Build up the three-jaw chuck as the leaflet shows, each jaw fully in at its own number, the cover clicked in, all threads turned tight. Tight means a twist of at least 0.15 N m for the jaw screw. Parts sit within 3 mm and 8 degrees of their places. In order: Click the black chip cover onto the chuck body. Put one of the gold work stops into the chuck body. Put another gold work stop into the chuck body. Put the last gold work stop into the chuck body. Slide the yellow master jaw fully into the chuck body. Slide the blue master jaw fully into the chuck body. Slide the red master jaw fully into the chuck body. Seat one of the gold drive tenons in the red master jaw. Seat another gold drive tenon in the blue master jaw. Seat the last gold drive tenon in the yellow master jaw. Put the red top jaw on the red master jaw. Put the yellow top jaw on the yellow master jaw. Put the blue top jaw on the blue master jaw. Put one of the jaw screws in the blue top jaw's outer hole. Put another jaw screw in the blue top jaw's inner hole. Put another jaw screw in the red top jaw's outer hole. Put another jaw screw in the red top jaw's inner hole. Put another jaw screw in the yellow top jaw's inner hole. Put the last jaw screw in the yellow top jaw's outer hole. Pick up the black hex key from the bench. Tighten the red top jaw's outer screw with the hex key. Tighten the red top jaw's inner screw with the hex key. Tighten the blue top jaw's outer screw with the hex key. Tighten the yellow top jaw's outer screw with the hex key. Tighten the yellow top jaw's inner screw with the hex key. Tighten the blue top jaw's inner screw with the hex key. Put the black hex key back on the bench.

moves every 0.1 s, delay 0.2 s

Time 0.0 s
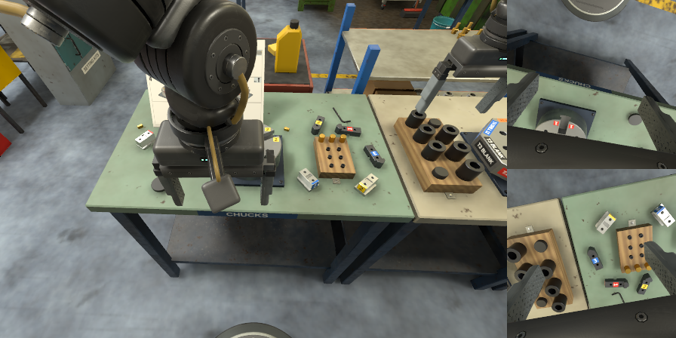C552 R596577348500600500400500500110e620497291 L488576296500600500400500499110e428493310

hold
B504500501
B514500504
B528500508
B542500511
B553501514
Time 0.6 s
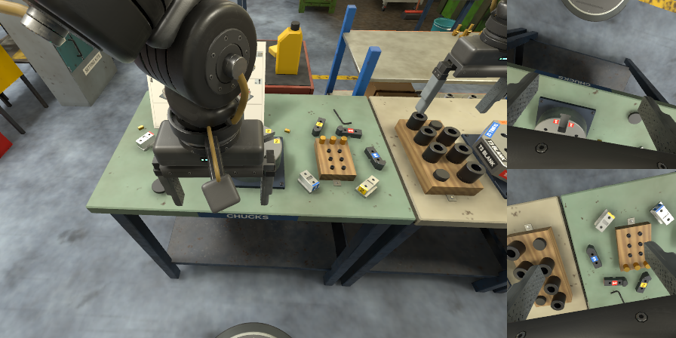C552 R596576348500600501400500500110e620498294 L487576296500600501400500499110e428493312

B561501517
B565501517
B565501516
B562501516
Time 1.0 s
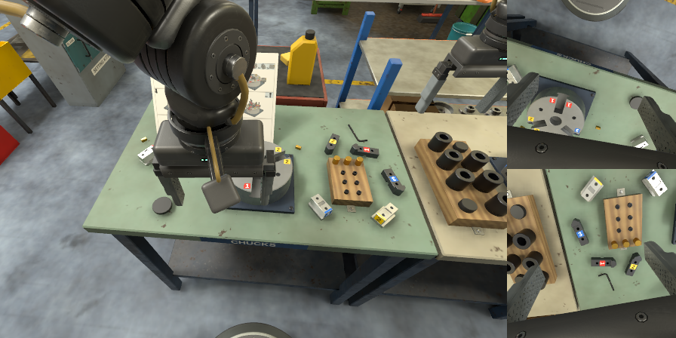C552 R596577348500600500400500500110e620497290 L487576295500600500400500499110e428493309

B555501514
B546501511
B532500508
B518500504
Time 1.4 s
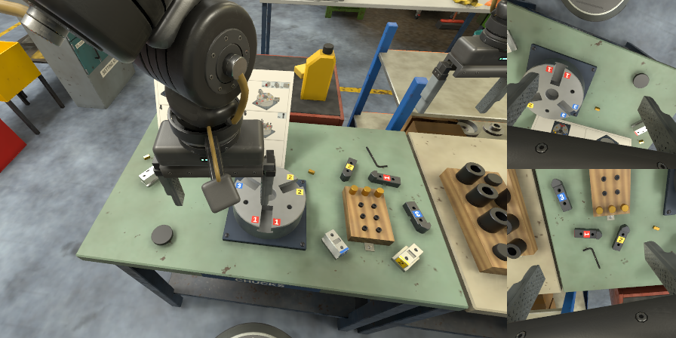C552 R596577348500600500400500500110e620497290 L488576295500600500400500499110e428493309

hold
hold
hold
hold
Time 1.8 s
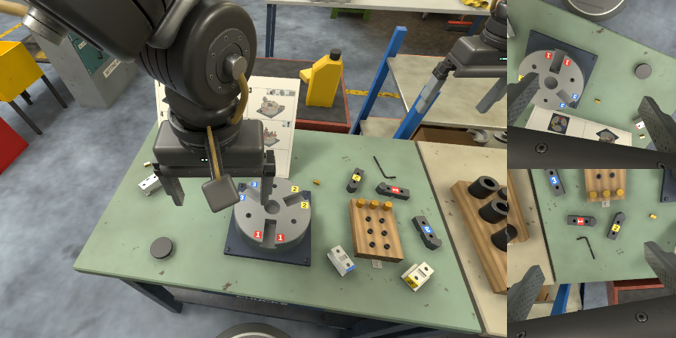C552 R596577348500600500400500500110e620497291 L488576295500600500400500499110e428493309

hold
hold
hold
hold
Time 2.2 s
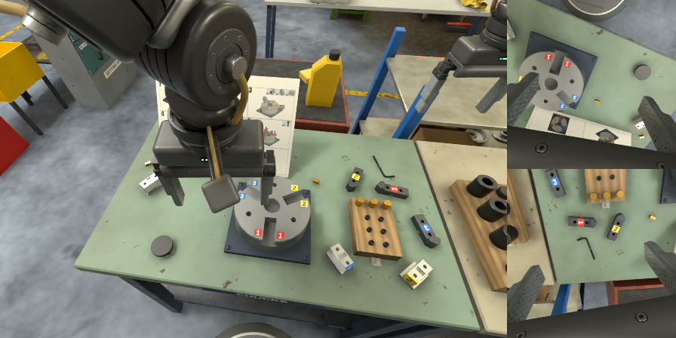C552 R596577348500600500400500500110e620497291 L488576295500600500400500499110e428493309

hold
hold
hold
L496506502500497500468
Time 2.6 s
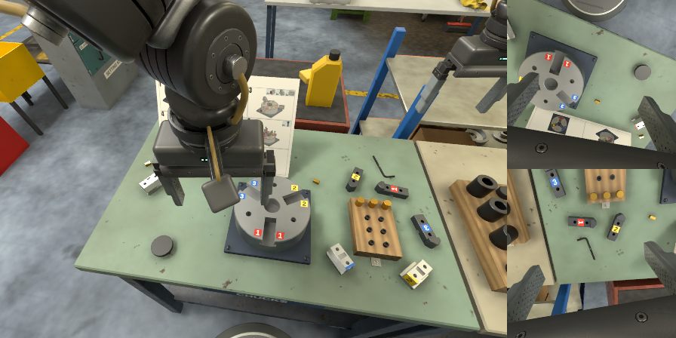C552 R596577348500600500400500500110e620497292 L488576296500600500400500499110e428493310

L491513503500494500500
L485522503500490500500
L480528505500487500500
L475537507500483500500e484520511
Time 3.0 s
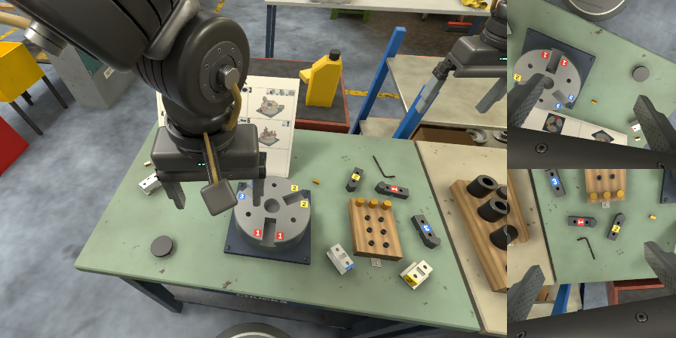C552 R596577348500600500400500500110e620497291 L485581296500600500400500492084e426496312

L471543509500481500500e482519509
L469547509500479500500e480525511
L468547509500479500500e478534514
L468548509500478500500e476540515
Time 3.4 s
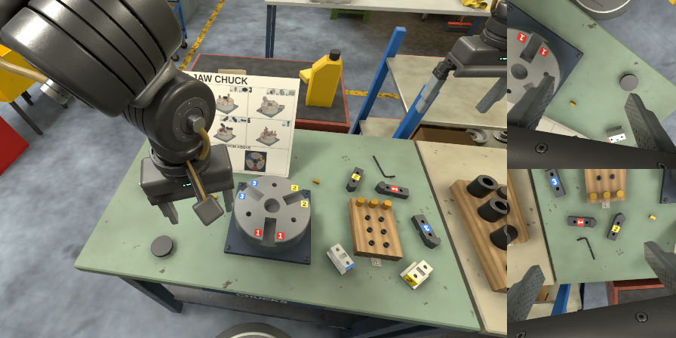C552 R596577348500600500400500500110e620497291 L474596299500600500405500468078e419504316

L468547509500478500500
L468548509500478500500
L468547509501479500500
L468547509501479500500
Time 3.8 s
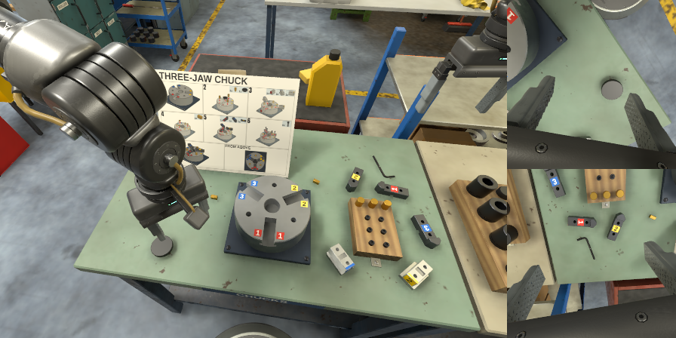C552 R596577348500600500400500500110e620497291 L462615303500600499419500442078e410521321

L468547508501479500500
L468548509500478500500e467542494
L469546509500479500500
L472542509500481500500
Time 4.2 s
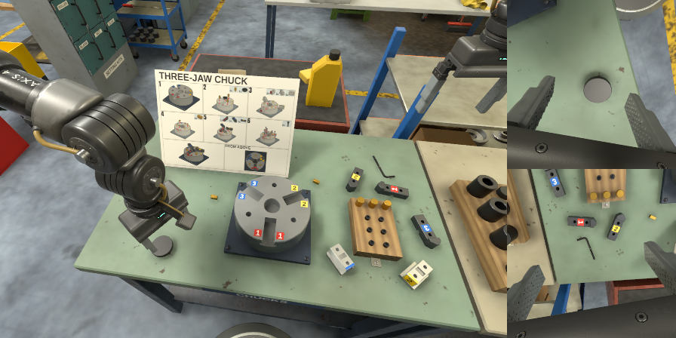C552 R596577348500600500400500500110e620497291 L450633306500600500438500421078e397539321

L476535506501484500500
L482526505501488500500
L488518503500491500500
L494509502
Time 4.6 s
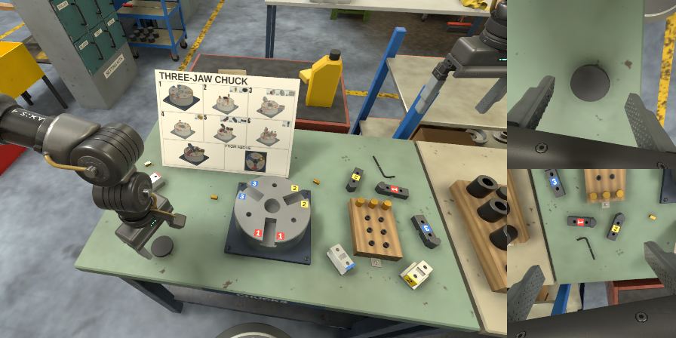C552 R596577348500600500400500500110e620498291 L440648309500600500458500409078e387551316

L497504501
hold
hold
hold
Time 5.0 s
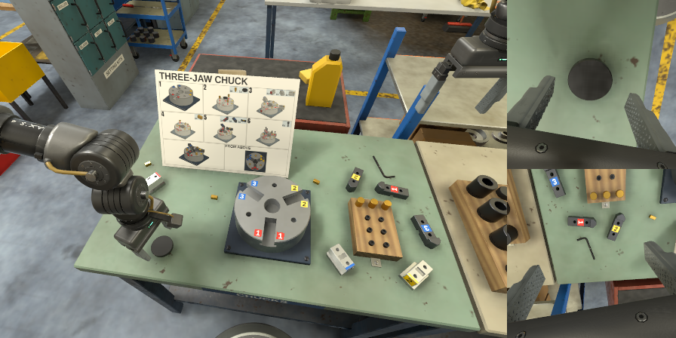C552 R596577348500600500400500500110e620497291 L438651310500600500461500408078e385553315

L501505500501500500500
L501511500
L500515500
L500514501
L500514501
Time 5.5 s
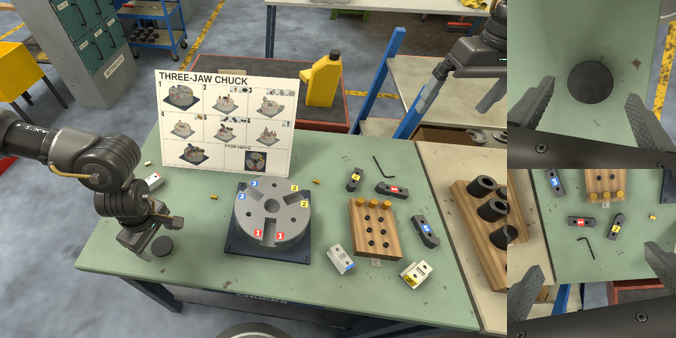C552 R596577348500600500400500500110e620497291 L439654310500600500461500408078e385556315

L500513500
L500509499
L500504500
hold
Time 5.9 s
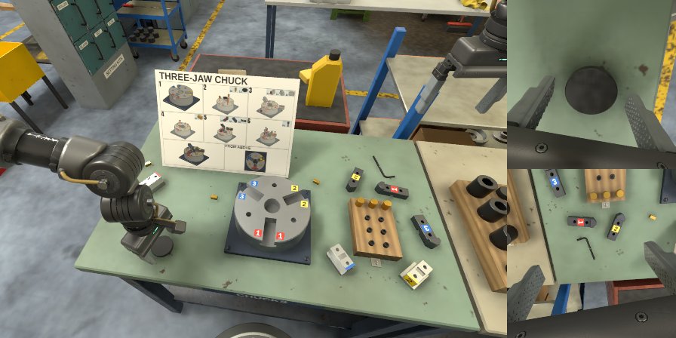C552 R596577348500600500400500500110e620497291 L439659310500600500461500408078e386560315

L500500500500500500460
L500500500500500501460
L500500500500500501460
L500500500500500500460
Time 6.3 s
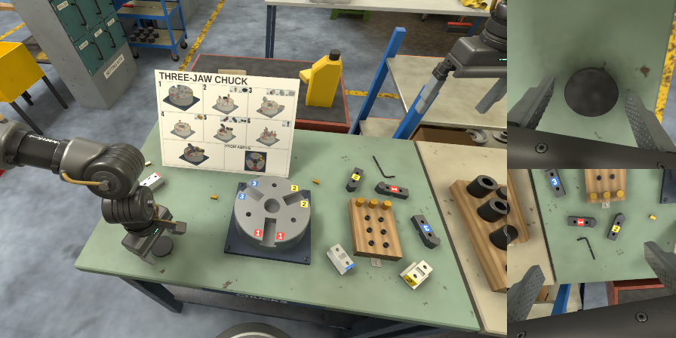C552 R596577348500600500400500500110e620497291 L439659310500600500461500408065e386560315

L500500500500500500460
L500499500500500500490
L500499500500500500490
L500500500500500500490
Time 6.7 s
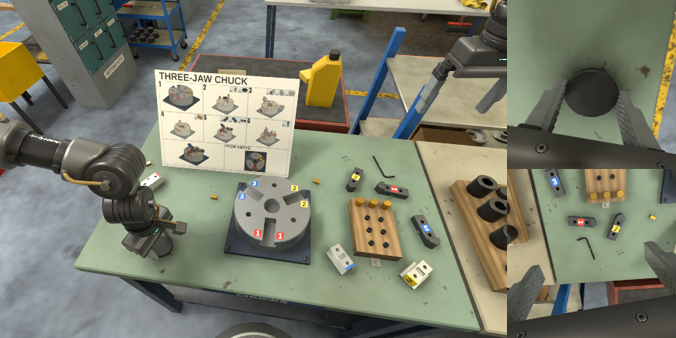C552 R596577348500600500400500500110e620497291 L439659310500600500461500408054e386560315

hold
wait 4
L502493500
L506485501
L515479504
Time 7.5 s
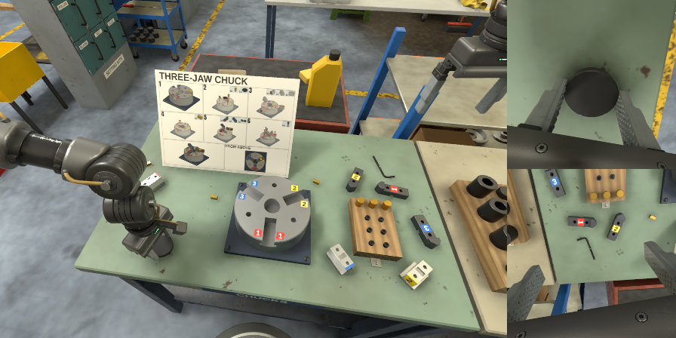C552 R596577348500600500400500500110e620497291 L439659310499600500461500408054e386560316

L526477507e526481515
L538473511500500500500e537476520
Re500501499 L546469513e545473520
L550467514e549474517
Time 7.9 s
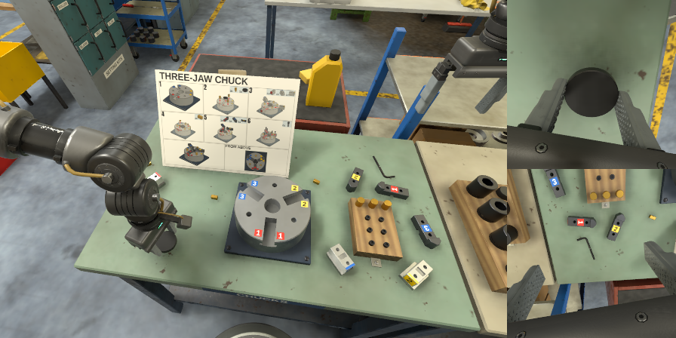C552 R596577348500600500400500500110e620498291 L446651312500600500461500408054e395552321

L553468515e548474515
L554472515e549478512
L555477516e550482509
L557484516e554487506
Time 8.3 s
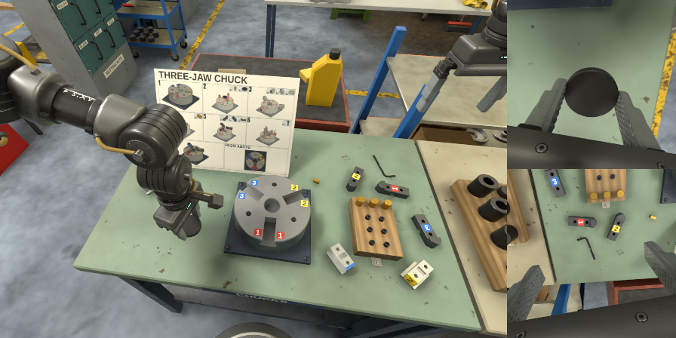C552 R596577348500600500400500500110e620497291 L465639317499600500461500408054e414542326

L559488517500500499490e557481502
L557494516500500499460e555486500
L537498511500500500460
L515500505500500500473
